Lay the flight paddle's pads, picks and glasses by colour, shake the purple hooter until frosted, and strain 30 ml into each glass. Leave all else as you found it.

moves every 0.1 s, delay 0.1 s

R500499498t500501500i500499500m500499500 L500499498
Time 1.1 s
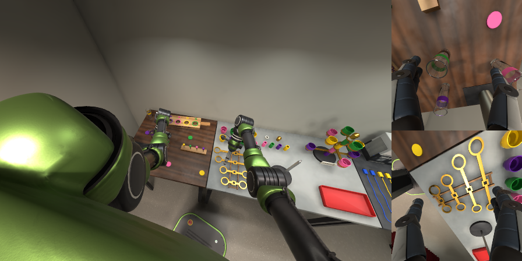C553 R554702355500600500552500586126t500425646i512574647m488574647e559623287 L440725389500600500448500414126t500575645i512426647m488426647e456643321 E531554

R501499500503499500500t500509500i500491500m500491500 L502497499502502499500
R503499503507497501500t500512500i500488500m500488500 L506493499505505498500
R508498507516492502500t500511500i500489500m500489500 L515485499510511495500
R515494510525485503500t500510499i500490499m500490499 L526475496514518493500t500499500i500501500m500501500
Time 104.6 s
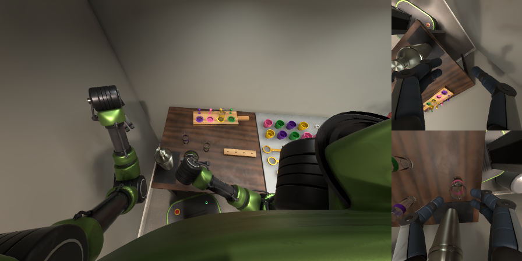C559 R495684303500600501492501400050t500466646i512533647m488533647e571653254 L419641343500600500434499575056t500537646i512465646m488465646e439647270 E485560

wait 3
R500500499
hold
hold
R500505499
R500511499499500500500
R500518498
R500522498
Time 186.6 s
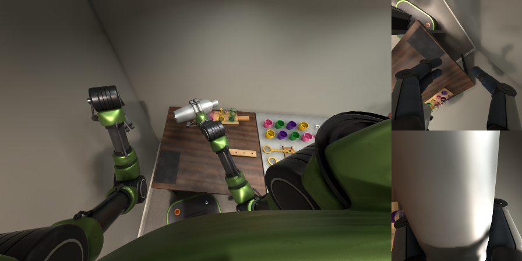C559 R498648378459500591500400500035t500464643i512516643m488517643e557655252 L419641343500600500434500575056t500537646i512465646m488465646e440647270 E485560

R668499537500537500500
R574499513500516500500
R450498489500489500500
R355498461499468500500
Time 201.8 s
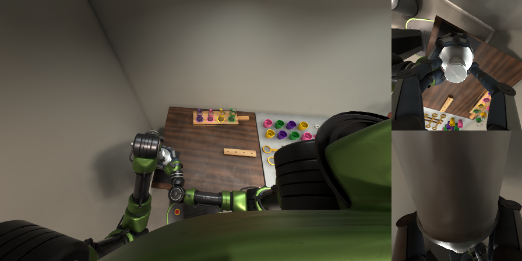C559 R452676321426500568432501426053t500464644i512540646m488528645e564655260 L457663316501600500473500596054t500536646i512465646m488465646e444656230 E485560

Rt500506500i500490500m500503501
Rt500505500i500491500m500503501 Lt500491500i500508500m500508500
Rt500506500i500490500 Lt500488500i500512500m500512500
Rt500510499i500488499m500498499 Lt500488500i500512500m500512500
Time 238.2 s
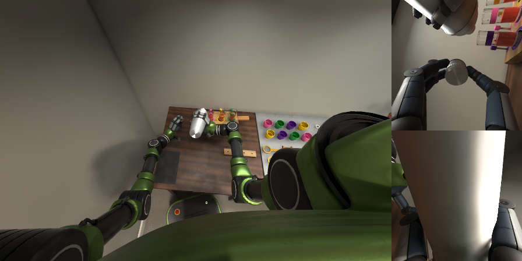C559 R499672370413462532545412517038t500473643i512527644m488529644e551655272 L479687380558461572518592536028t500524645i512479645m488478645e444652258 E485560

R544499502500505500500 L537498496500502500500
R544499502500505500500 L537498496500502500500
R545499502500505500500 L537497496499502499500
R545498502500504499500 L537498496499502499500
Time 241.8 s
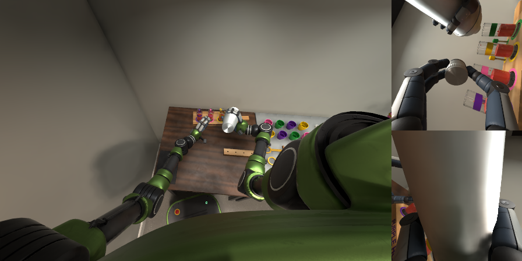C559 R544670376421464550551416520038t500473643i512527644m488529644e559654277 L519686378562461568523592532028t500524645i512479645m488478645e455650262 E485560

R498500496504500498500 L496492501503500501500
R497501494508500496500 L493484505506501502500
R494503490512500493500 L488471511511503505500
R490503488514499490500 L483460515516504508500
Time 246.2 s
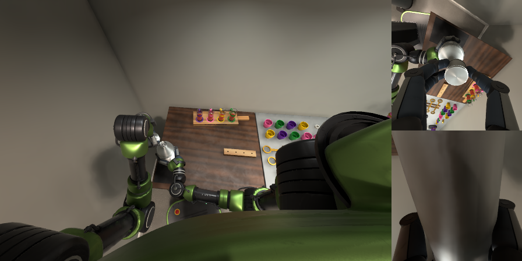C559 R454686327431501572428496431038t500473643i512527644m488529644e561655260 L455641321504600505472497596028t500524645i512479645m488478645e448654251 E485560

R489518488 L503532486496501503500
R495516494 L502529494
R498510497 L501519498
R500505498500499499500
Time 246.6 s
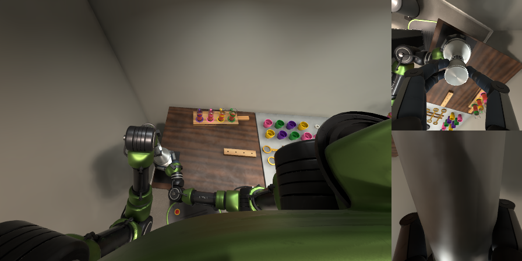C559 R450692323427500568432499427038t500473643i512527644m488529644e557655261 L456651316500600500473500596028t500524645i512479645m488478645e447655240 E485560

hold
R501500499
hold
hold
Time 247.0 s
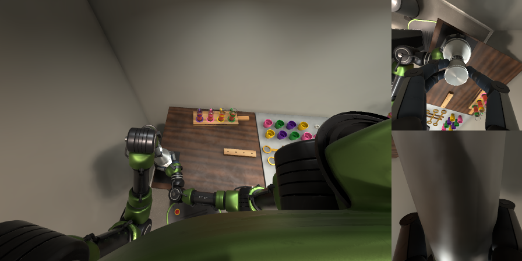C559 R450693323426500568432500426038t500473643i512527644m488529644e556656261 L456653316500600500473500596028t500524645i512479645m488478645e446655237 E485560

hold
hold
L501500499
Lt500459476i500531486m500533485
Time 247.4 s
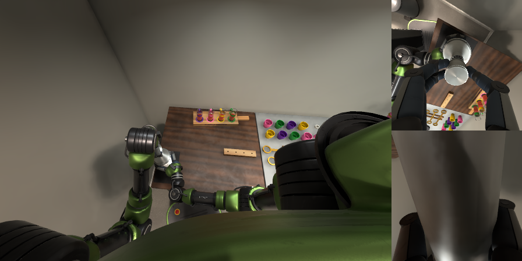C559 R450693323426500568432500426038t500473643i512527644m488529644e557656261 L456653316500600500473500596028t500524645i512479645m488478645e446655237 E485560

hold
hold
L500502501496500499500
L499504502492500498500
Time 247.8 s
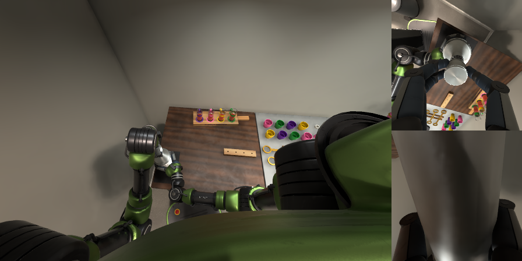C559 R450693323426500568432500426038t500473643i512527644m488529644e557656261 L457653316501600500473500596028t500523644i512478646m488477646e446656237 E485560

L498507504487500497500
L498509504485500496500
L498510504485500496500
L498510503488500497500
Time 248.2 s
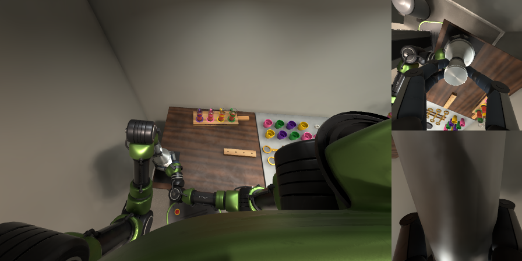C559 R450693323426500568432500426038t500473643i512527644m488529644e556656261 L456655317504599488473513596028t500523644i512478646m488477646e447655243 E485560

L499509500492500498500
L500508497
L501506494
L502503493501500500500
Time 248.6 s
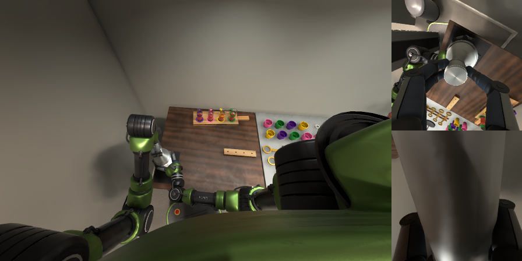C559 R450693322426500568432500426038t500473643i512527644m488529644e557656261 L456659317507597477474524593028t500523644i512478646m488477646e447654247 E485560

L502501493505500501500
L502501494510500503500
L502501494513500504500
L502501494514500504500
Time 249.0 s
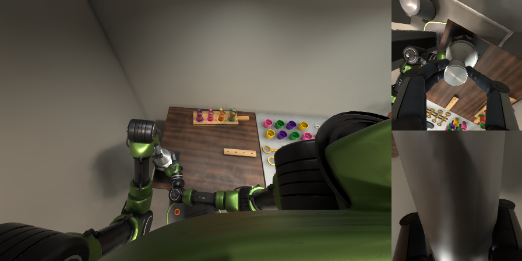C559 R450693322426500568432500426038t500473643i512527644m488529644e557656261 L456660316505598483474518595028t500523644i512478646m488477646e447655243 E485560

L501502495513500504500
L501502495512500503500
L501501496508500502500
hold
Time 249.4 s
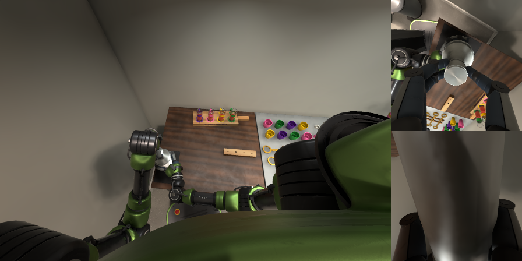C559 R450692322426500568432501426038t500473643i512527644m488529644e556656261 L456660315501600498473502596028t500523644i512478646m488477646e445656233 E485560

hold
hold
L500503499
L500505500
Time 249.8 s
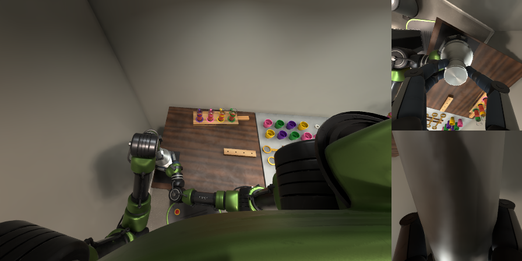C559 R450692322427500568432501427038t500473643i512527644m488529644e556656261 L456660315500600500473500596028t500523644i512478646m488477646e444656231 E485560

L500508501
R500500500499500500500t500531486i500477495m500485498 L500508501t500469485i500525489m500527489
R500500500t500511497i500492499m500495500 L500506501t500489496i500509497m500510497
Rt500499500i500501500m500501500 Lt500501500i500499500m500499500
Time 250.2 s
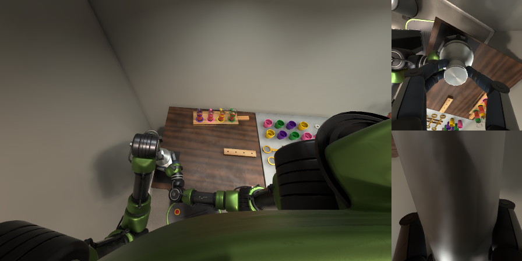C559 R450693323427500568432500427038t500472643i512527644m488529644e556656261 L456663316500600500473500596029t500523644i512478646m488477646e444656230 E485560

Rt500499500i500502500m500502500 Lt500502500i500498500m500498500
Rt500499500i500503500m500503500 Lt500502500i500497500m500497500
Rt500499500i500503500m500503500 Lt500503500i500496500m500496500
Rt500487501i500514501m500513501 Lt500513500i500487500m500487500
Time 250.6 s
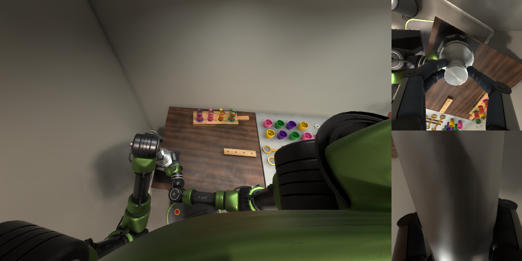C559 R450693323427500568432500427046t500468643i512530644m488533644e556656261 L456663316500600500473500596035t500527645i512475646m488474646e444656230 E485560

Rt500475502i500526502m500525502 Lt500521501i500479501m500480501
Rt500467501i500533501m500534500 Lt500526501i500474501m500475501
Rt500480500i500520500m500521500 Lt500527500i500472500m500473500
Rt500492500i500508500m500506500 Li500480500
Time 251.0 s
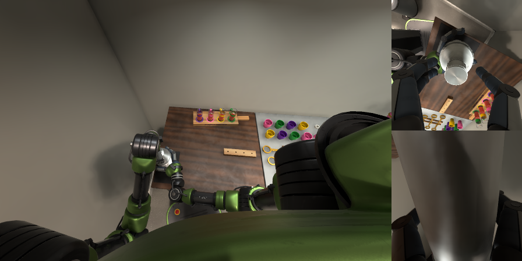C559 R450693323427500568432500427102t500441645i512558646m488561646e556656261 L456663316500600500473500596081t500550646i512452647m488452647e444656230 E485560

Rt500501500m500497501 Li500488499
Ri500499501m500496501 Lt500504500
Lm500498500
Ri500499500
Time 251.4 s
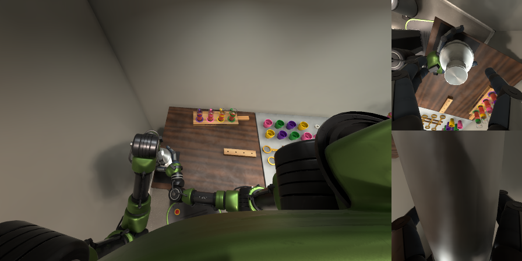C559 R450693323427500568432500427106t500438645i512561647m488561647e556656261 L456663316500600500473500596110t500565645i512437647m488437647e444656230 E485560

hold
hold
hold
hold
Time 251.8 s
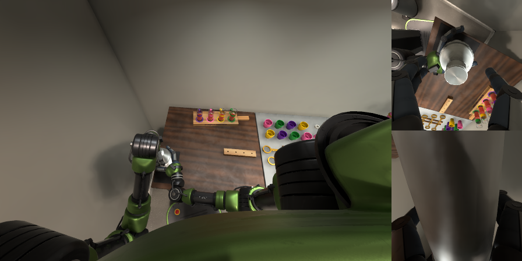C559 R450693323427500568432500427105t500439645i512560647m488561647e556656261 L456663316500600500473500596112t500565646i512436647m488436647e444656230 E485560

hold
hold
hold
hold
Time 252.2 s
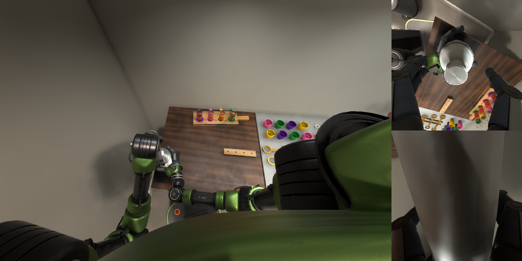C559 R450693323427500568432500427105t500439645i512560647m488561647e556656261 L456663316500600500473500596112t500565646i512436647m488436647e444656230 E485560

hold
hold
R505499495
R510499490
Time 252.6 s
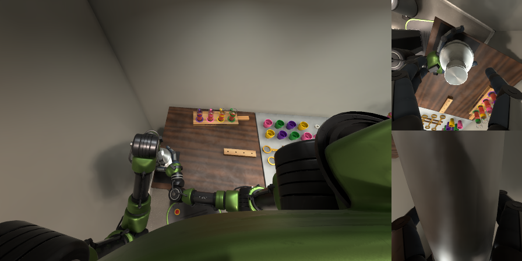C559 R450693323427500568432500427105t500439645i512560647m488561647e556656261 L456663316500600500473500596112t500565646i512436647m488436647e444656230 E485560

R515499485
R519499482
R525498476
R532498470
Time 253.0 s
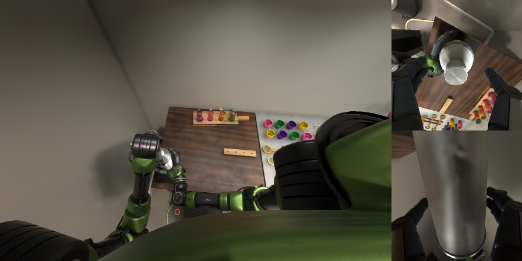C559 R455693318427501568432500427105t500439645i512560647m488561647e561655261 L456663316500600500473500596112t500565646i512436647m488436647e444656230 E485560

R538498464
R542498461
R543498460
R542498461
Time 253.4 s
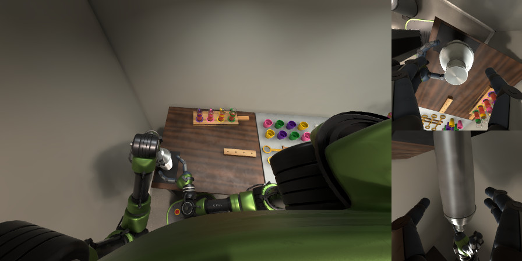C559 R467692307427501568432500427105t500439645i512560647m488561647e571653263 L456663316500600500473500596112t500565646i512436647m488436647e444656230 E485560

R534498468
R525498476
R514499486
R507499493
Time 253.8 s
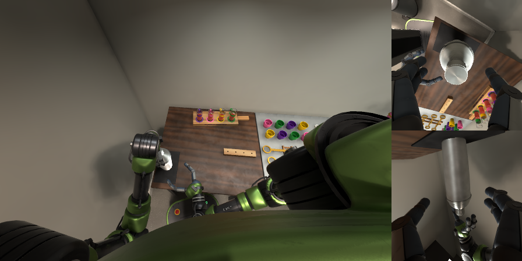C559 R478692297426501568432500426105t500439645i512560647m488561647e578651271 L456663316500600500473500596112t500565646i512436647m488436647e444656230 E485560

hold
hold
hold
hold
